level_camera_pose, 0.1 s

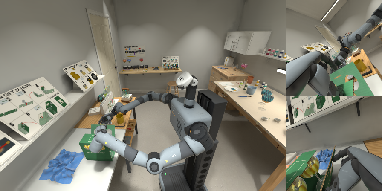R -399 728 814, -14 57 -81, -98 4 19, 52, tips 17 0 123, 28 93 125, 6 44 75, -13 40 67. L -342 675 682, -13 81 58, 18 59 -79, 30, tips 17 -14 123, 26 -77 125, 6 -43 75, -13 -40 67. Base. Camera 924, -3 48 88, 100 6 0
R400682453486557419402504519052t500500500i500500500m500500500r500500500 L414669421487581558518559421030t500500500i500500500m500500500r500500500 B500500500

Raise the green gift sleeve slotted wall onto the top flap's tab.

R399679447491558419402509517051t500501501 L414669421487581558518559421031t500501500
